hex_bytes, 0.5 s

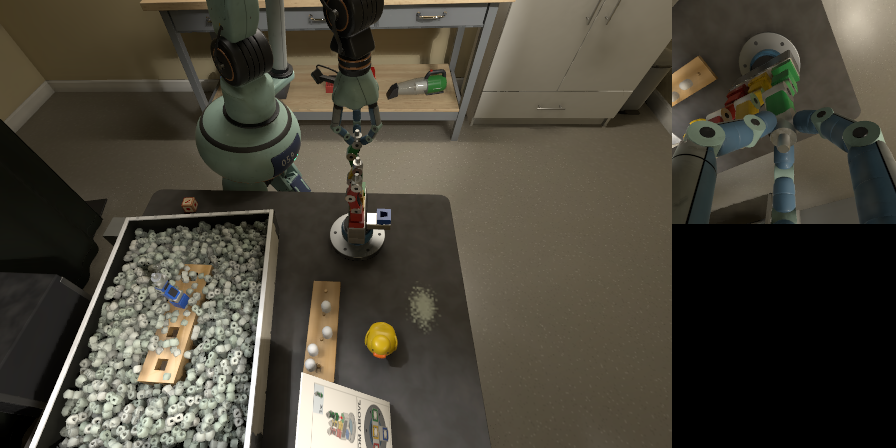R 22 482 587, 2 100 -4, 89 0 45, 18, tips 0 -16 146, 15 9 146, -16 9 146. Base. Camera 802, -4 81 59, 100 5 0

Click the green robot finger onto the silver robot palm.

80980E856800800800FAC800800800800800800800800800800800800
